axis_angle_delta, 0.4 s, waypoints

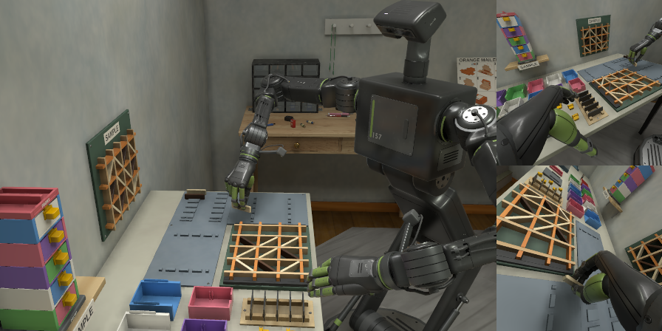R 427 -281 62, 6 -1 -100, 87 49 5, 3, tips 15 37 124, 23 55 126, 6 55 125, -10 35 62, -21 40 53. L 533 271 146, -26 -46 -85, -70 70 -16, 96, tips 15 12 123, 21 -106 124, 4 -106 125, -13 -107 122, -28 -104 102. Base. Camera 1103 816 731, -50 -78 -38, -84 54 -2

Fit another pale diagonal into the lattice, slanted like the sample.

right position: -4.4 13.5 0.1; rotation: -0.07 -0.04 -1.00 16.4; gripper: 0.0; thumb: 0.2 1.6 -0.6; index: -0.2 -0.9 -0.3; middle: 0.0 -0.8 -0.4; ring: 0.0 0.0 0.0; little: 0.0 0.0 0.0
left position: 0.0 0.1 0.0
